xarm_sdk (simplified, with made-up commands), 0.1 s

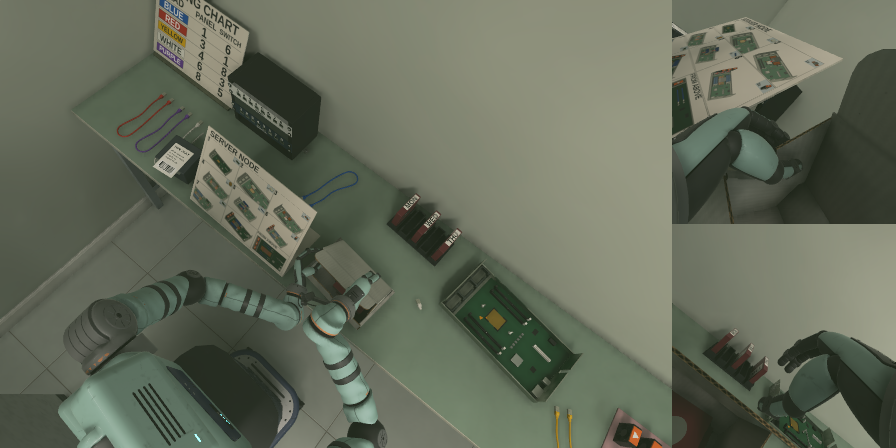R 523 -66 1107, 49 -5 -87, 86 -8 50, 44, tips 13 11 104, 18 68 105, 3 68 105. L 538 98 977, 97 -22 2, -22 -97 -4, 12, tips 13 -27 104, 18 -51 105, 3 -52 105. Base. Camera 197 -113 2149, 35 19 -92, 67 -73 10
right.set_servo_cartesian([523.4, -66.0, 1107.3, 150.3, -0.1, 84.6])
right.set_gripper_position(466)
right.move_thumb(12.6, 10.9, 104.5)
right.move_index(17.6, 67.6, 105.3)
right.move_middle(3.4, 67.7, 105.4)
left.set_servo_cartesian([538.4, 97.6, 977.3, -69.0, -87.5, -123.8])
left.set_gripper_position(123)
left.move_thumb(13.5, -27.1, 104.1)
left.move_index(18.2, -51.0, 104.7)
left.move_middle(3.3, -51.7, 105.1)
base.move(0.0, 0.0, 0.0)

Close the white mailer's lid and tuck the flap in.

right.set_servo_cartesian([523.3, -65.7, 1107.4, 150.3, -0.1, 84.6])
right.set_gripper_position(463)
right.move_thumb(12.3, 10.4, 104.5)
right.move_index(18.2, 67.6, 105.4)
right.move_middle(3.5, 68.2, 105.3)
left.set_servo_cartesian([538.5, 97.4, 966.1, -166.8, -85.2, -26.6])
left.set_gripper_position(129)
left.move_thumb(13.2, -26.8, 104.2)
left.move_index(18.2, -51.2, 104.7)
left.move_middle(3.3, -51.3, 105.0)
